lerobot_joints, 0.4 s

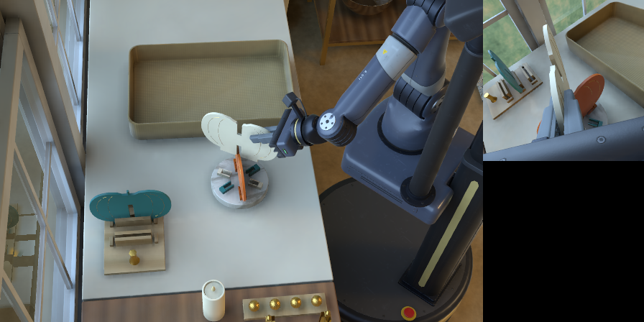R joints -79 17 110 -71 50 -69, 295 373 246, 78 22 -58, 28 -96 0, 6. Torso joints 470. Base. Camera -282 1224 1673, 33 -45 -83, -79 -61 2
{"j1.pos": -79.3, "j2.pos": 16.9, "j3.pos": 110.0, "j4.pos": -71.3, "j5.pos": 50.0, "j6.pos": -69.0, "grip.pos": 5, "t1.pos": 470.3, "forward.pos": 0.0, "left.pos": 0.0, "turn_left.pos": 0.0}

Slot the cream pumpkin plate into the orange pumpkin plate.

{"j1.pos": -80.0, "j2.pos": 17.0, "j3.pos": 111.2, "j4.pos": -72.0, "j5.pos": 50.2, "j6.pos": -67.2, "grip.pos": 0, "t1.pos": 470.3, "forward.pos": 0.0, "left.pos": 0.0, "turn_left.pos": 0.0}
